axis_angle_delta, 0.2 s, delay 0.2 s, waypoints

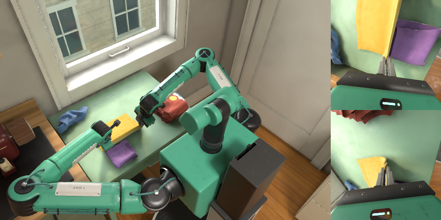R 503 -1 840, 32 5 -95, -95 -1 -32, 5. L 508 223 840, 32 -9 -94, -95 0 -32, 4. Base. Camera -249 470 1912, 51 -44 -74, -64 -77 1

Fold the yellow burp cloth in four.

right position: 3.6 -0.1 1.9; rotation: 0.12 0.99 -0.01 13.3; gripper: 0.6
left position: 3.0 -0.1 1.9; rotation: -0.06 1.00 -0.03 12.9; gripper: 0.0
base: 0.0 -0.1 0.0
